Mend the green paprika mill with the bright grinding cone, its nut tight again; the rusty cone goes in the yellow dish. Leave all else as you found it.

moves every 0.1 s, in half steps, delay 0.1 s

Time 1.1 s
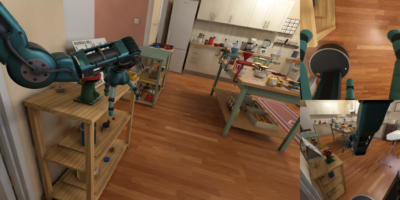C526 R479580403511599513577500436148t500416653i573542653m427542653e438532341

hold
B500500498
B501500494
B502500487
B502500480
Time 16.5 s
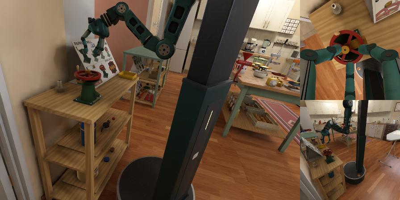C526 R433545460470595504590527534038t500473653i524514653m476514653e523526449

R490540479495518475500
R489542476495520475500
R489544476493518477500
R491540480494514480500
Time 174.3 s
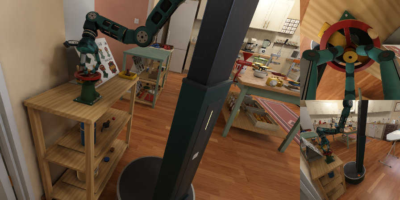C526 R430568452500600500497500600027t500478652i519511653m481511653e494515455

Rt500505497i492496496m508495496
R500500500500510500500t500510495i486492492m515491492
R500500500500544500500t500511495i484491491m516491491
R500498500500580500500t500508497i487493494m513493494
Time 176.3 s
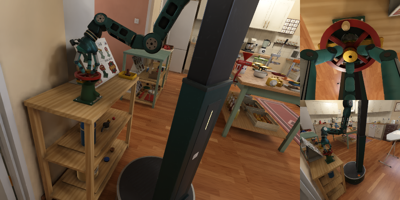C526 R431568452500600501570499572033t500475651i522512652m479512652e507522452

R500500500498400499500t500503501i496498500m504498500
R500498500500408500500t500504500
R498498499500442500500t500505500i496498500m504498500
Rt500501500i499499500m501499500
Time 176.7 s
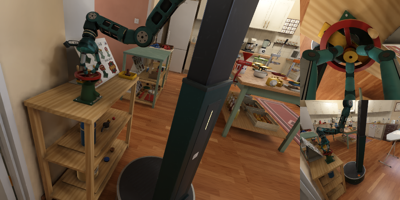C526 R431568452500600500504500600029t500477652i520511652m481511652e496516455

Rt500505498i493496497m507496497
R500500500500508500500t500510496i486492493m514492493
R499500502500544500500t500513494i482489490m518489490
R500500500500580500500m518490490
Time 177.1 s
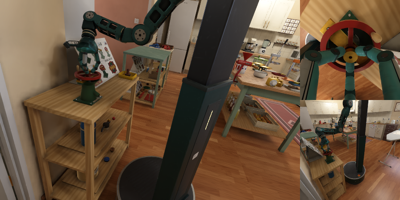C526 R431568452500600500496500600023t500481651i518510652m483510652e494515455

R502500501500598500500
R502500501500600500500
R502500501500600500500
R503498499502600501500
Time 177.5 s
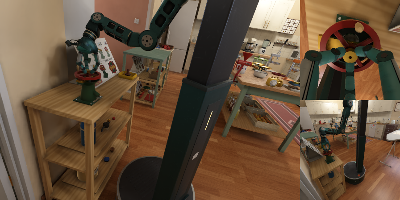C526 R430568452501600500559499581022t500481651i517510652m483510652e504520453

R503498499502600501500
R501500498502594501500t500509496i487493493m513493493
R501498498501560503500t500503499i496497498m504497498
Rt500499500i501500500m499500500
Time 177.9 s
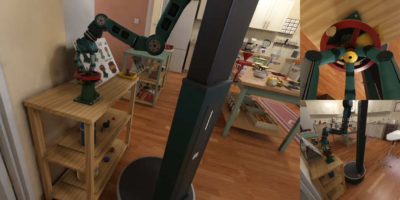C526 R430568452501600500599500516022t500481651i517510652m483510652e512524448

Rt500499500m499501500
R502500501501492498500t500498500i501501500m499501500
R502500501501458498500t500498500i501501500m498501500
R503500499501420498500t500495500i504502500m496502500
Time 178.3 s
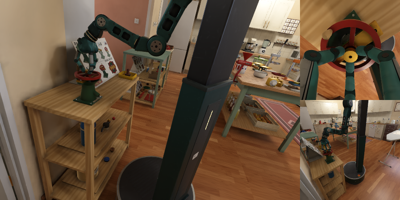C526 R430568452500600500599500514026t500479652i519511652m482511652e512524448

R500500500500402500500t500495500m496502500
R499500502500398500500i503502500m497502500
R499500502498398499500m498501500
R497500501498400499500t500502500i498499500m502499500
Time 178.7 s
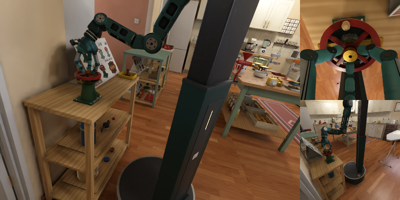C526 R431568452500600501570499572035t500474652i522513652m478513652e507522452

R497500501500400500500t500503500i496498500m504498500
R500500500500406500500t500503500
R500498500498442499500t500503500i496498500m504498500
Rt500503500i496498500m503498500
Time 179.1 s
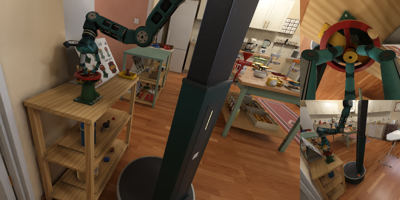C526 R431568452500600501503499600030t500476652i520512652m480511652e496516455

Rt500503501m501500500
R500500500500508500500t500499501i499500500
R500500500500542500500t500502499i494497497m506497497
R502500501500580500500t500508496i487493494m513492494
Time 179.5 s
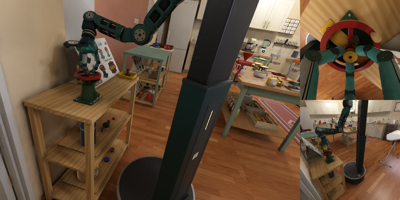C526 R430567452500600500497500600026t500479653i518511653m481511653e494515455

R503500499500598500500t500514493i481489489m520489489
R501500498500602500500
R501500498500602500500t500512494m517490490
R501498498502602501500
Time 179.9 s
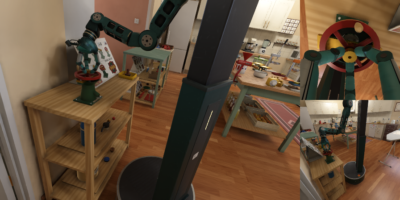C526 R430568452501600500558499581022t500480651i516509652m483510652e504520453

R501498498502600501500
R501498498501594503500
R499498497501560503500
hold
